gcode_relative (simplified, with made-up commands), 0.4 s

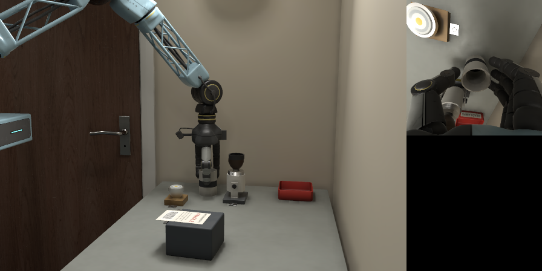R 662 464 907, 0 1 -100, -10 100 1, 69, tips 0 -44 175, 30 39 177, 0 49 178, -30 41 177. Camera 858 -1001 1272, -14 98 -15, 99 14 0

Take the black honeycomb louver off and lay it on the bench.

G91 G1 X0.2 Y0.4 Z6.2 A0.0 B0.0 C0.0 S67.9
M100 (thumb) 0.0 1.0 0.7
M100 (index) 0.0 -1.4 1.0
M100 (middle) 0.0 -4.8 0.5
M100 (ring) 0.0 -0.8 0.9
